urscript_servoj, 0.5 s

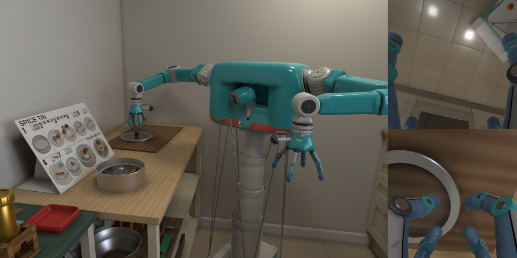R joints -48 80 32 107 85 -77 15, 206 -622 106, 0 0 -100, 96 -29 -1, 40, tips 0 -27 123, 26 0 123, 0 27 123, -26 0 123. L joints 56 74 -59 122 -96 86 -30, 375 311 148, 0 0 -100, 0 -100 0, 126, tips 0 73 123, 73 0 123, 0 -73 123, -73 0 123. Torso joints 527. Base. Camera 1222 518 492, -78 -57 -26, -59 80 2
servoj([-0.8397, 1.3984, 0.5553, 1.8663, 1.4771, -1.3502, 0.2549]) # right
rq_move(174) # right
set_thumb([0.000, -0.027, 0.123]) # right
set_index([0.026, 0.000, 0.123]) # right
set_middle([0.000, 0.027, 0.123]) # right
set_ring([-0.026, 0.000, 0.123]) # right
servoj([0.9763, 1.2908, -1.0220, 2.1377, -1.6724, 1.5022, -0.5251]) # left
rq_move(0) # left
set_thumb([0.000, 0.073, 0.123]) # left
set_index([0.073, 0.000, 0.123]) # left
set_middle([0.000, -0.073, 0.123]) # left
set_ring([-0.073, 0.000, 0.123]) # left
set_torso([0.527])
set_base([0.000, 0.000, 0.0000])

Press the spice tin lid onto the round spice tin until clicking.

servoj([-0.8566, 1.2315, 0.5905, 1.6988, 1.3997, -1.3604, 0.2145]) # right
servoj([0.9749, 1.2900, -1.0229, 2.1370, -1.6747, 1.5008, -0.5255]) # left
set_base([0.000, 0.000, -0.0002])
